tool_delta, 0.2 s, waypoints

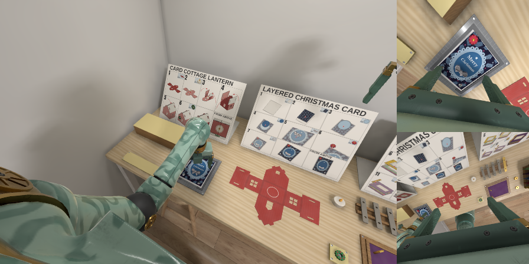R 462 242 315, 0 100 0, 79 0 -62, 110. L -7 608 397, -2 100 -1, 100 2 9, 96. Base. Head 29 46. Camera 660, 0 72 70, 100 0 0

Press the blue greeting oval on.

R500500500 L501500498500500482500
